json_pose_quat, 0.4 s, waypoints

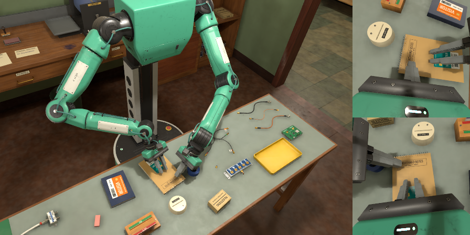R 532 -242 32, 56 10 -82, 18 -98 0, 17. L 590 -198 30, 7 -59 -80, -99 -11 0, 0. Camera 1101 -622 1061, -56 43 -71, 55 83 6
{"right": {"position": [0.532, -0.242, 0.032], "rotation": [0.027, -0.951, -0.085, -0.298], "gripper": 0.017}, "left": {"position": [0.590, -0.198, 0.030], "rotation": [0.209, 0.706, -0.635, 0.236], "gripper": 0.000}}

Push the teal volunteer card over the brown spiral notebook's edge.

{"right": {"position": [0.532, -0.242, 0.031], "rotation": [0.026, -0.950, -0.082, -0.301]}, "left": {"position": [0.590, -0.197, 0.028], "rotation": [0.213, 0.703, -0.636, 0.238]}}
